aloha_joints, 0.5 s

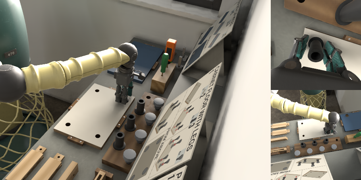R joints 97 5 82 89 97 83 -112, 683 239 44, 0 0 -100, 27 -96 0, 54. Torso joints 549. Camera 1275 -552 894, -43 64 -63, 79 61 9
[1.687, 0.086, 1.431, 1.551, 1.688, 1.440, -1.963, 0.48, 0.549]

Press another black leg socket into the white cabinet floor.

[1.724, 0.089, 1.457, 1.550, 1.725, 1.472, -1.968, 0.48, 0.549]
